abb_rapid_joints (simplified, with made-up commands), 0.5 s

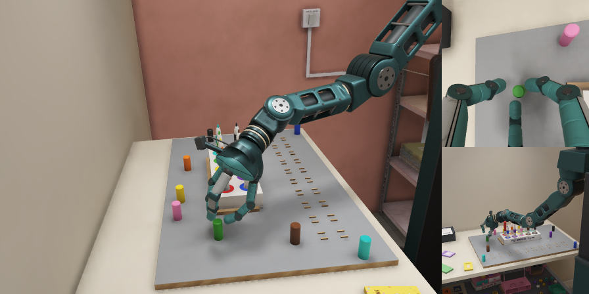R joints -2 39 48 51 -31 107, 749 69 79, 52 5 -85, -67 -59 -44, 32, tips 0 -24 152, 21 12 152, -21 12 152. Torso joints 701. Camera 947 638 498, -32 -85 -41, -93 38 -6
MoveAbsJ [-1.6,39.2,47.8,50.8,-30.9,106.8], v10, fine, tool0;
g_MoveTo 31.7;
Set_thumb [0.0,-23.9,151.8];
Set_index [21.0,12.1,152.1];
Set_middle [-21.0,12.1,152.0];
Set_torso [701.4];

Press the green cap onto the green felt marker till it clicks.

MoveAbsJ [-1.7,41.2,38.5,60.5,-27.1,95.2], v80, fine, tool0;
g_MoveTo 32.1;
Set_thumb [0.0,-24.0,151.7];
Set_index [21.3,12.8,152.1];
Set_middle [-21.6,12.6,152.0];
